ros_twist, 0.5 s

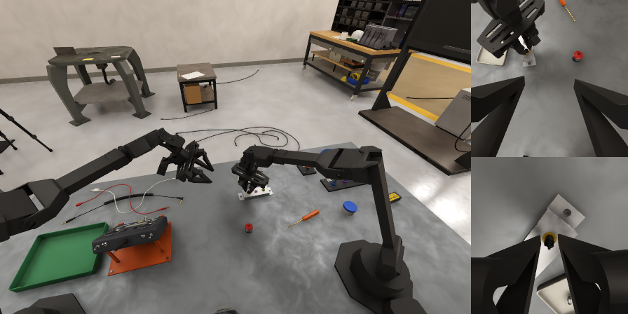R 423 -156 36, 0 -1 -100, 71 71 -1, 18. L 377 -3 204, -10 -61 -79, -98 18 -2, 50. Camera -77 -14 676, 74 -13 -66, -17 -99 0

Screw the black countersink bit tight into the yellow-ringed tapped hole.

right_twist: {linear: {x: 0.002, y: 0.005, z: 0.001}, angular: {x: -0.01, y: 0.01, z: 2.09}}
right_gripper: {position: 0.018}
left_twist: {linear: {x: 0.000, y: 0.000, z: 0.000}, angular: {x: 0.00, y: 0.00, z: 0.00}}
left_gripper: {position: 0.050}
